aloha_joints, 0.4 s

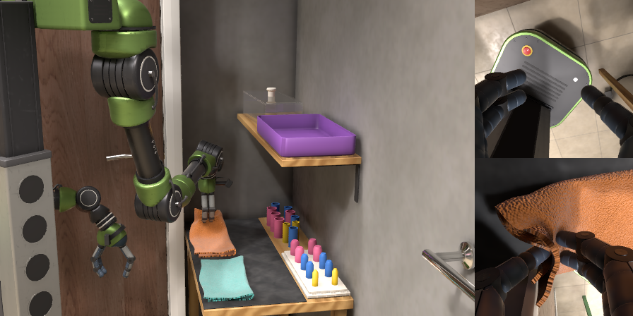R joints -18 16 88 18 -72 150, 582 -31 805, -3 -4 -100, -68 -73 5, 6, tips 0 -12 143, 12 10 145, -12 12 145. L joints -34 -32 117 23 -51 142, 258 61 703, 0 0 -100, 45 -89 0, 56, tips 0 37 145, 12 -36 147, -12 -36 146. Torso joints 588. Base. Camera -868 -1265 1480, 77 59 -24, 61 -79 0
[-0.596, -0.551, 2.043, 0.407, -0.898, 2.476, 0.44, 0.000, 0.037, 0.145, 0.012, -0.036, 0.147, -0.012, -0.036, 0.146, -0.308, 0.286, 1.542, 0.317, -1.258, 2.618, 0.05, 0.000, -0.012, 0.143, 0.012, 0.010, 0.145, -0.012, 0.012, 0.145, 0.588, 0.000, 0.000, 0.000]

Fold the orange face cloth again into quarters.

[-0.596, -0.551, 2.042, 0.407, -0.898, 2.476, 0.44, 0.000, 0.037, 0.145, 0.012, -0.036, 0.147, -0.012, -0.036, 0.146, -0.243, 0.165, 1.738, 0.437, -1.218, 2.557, 0.00, 0.000, -0.002, 0.139, 0.012, 0.004, 0.143, -0.012, 0.005, 0.143, 0.588, 0.000, 0.000, 0.000]
